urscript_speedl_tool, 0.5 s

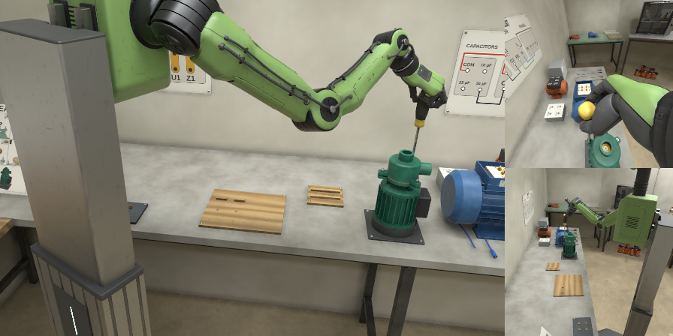R 478 383 1164, 19 83 53, 89 7 -44, 26, tips 15 25 124, 24 65 125, 6 68 124, -10 43 56. Base. Camera 767, 1 46 89, 100 -2 0

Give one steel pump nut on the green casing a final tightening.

speedl(in_tool([0.000, 0.000, 0.000, 0.00, 0.00, 0.00]), a=5)
rq_move(145)
set_thumb([-0.002, -0.029, 0.004])
set_index([0.001, 0.027, 0.002])
set_middle([0.000, 0.022, 0.003])
set_ring([0.000, -0.002, 0.007])
set_base([0.000, 0.000, 0.000])
